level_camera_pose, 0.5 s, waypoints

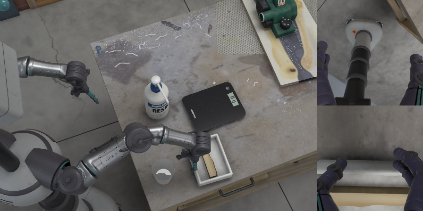R 86 1461 467, -22 97 -7, -38 -2 93, 49, tips 0 -31 96, 8 30 97, -8 30 97. L -291 1332 678, 0 100 0, 91 0 -41, 83, tips 0 50 96, 8 -49 97, -8 -49 97. Camera 1519, -1 90 43, 100 2 0
R522865367478597493462498593049t500500500i500500500m500500500 L427833419500600500591500459083t500500500i500500500m500500500

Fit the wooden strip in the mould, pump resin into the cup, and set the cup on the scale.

R527870368485599495463499593050
